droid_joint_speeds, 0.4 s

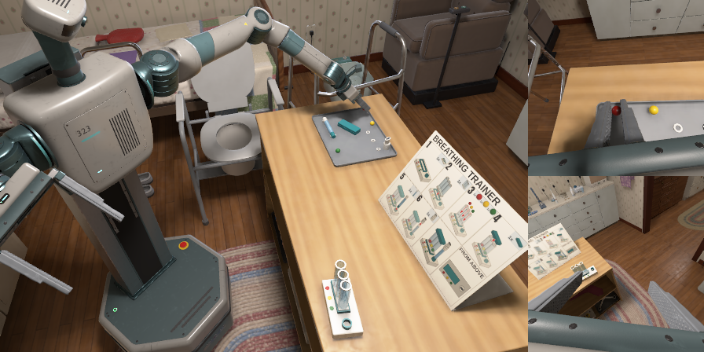R joints 90 66 -40 144 -93 92 77, 483 -264 1251, 74 27 -62, 12 -95 -28, 128. L joints 71 91 -110 70 -122 25 68, 415 954 809, 36 53 -77, 82 -57 0, 18. Torso joints 697. Base. Camera 975 -360 1780, -48 53 -70, 79 61 -7

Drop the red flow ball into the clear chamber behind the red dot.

[0.00, 0.00, 0.00, 0.00, 0.00, 0.00, 0.00, 0.00, 0.01, 0.01, 0.02, 0.01, 0.02, 0.03, -0.04, 0.88, 0.000, 0.000, 0.000, 0.000]
